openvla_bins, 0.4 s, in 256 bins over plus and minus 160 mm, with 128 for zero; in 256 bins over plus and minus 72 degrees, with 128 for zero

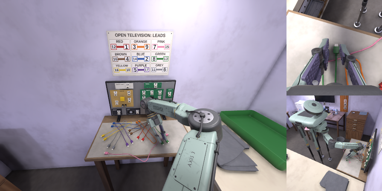R 120 276 616, 39 92 -9, -89 34 -30, 23. Base. Head -3 27. Camera 566, 0 -89 -45

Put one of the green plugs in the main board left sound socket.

127 142 132 128 131 126 50 128 128 128 128 128
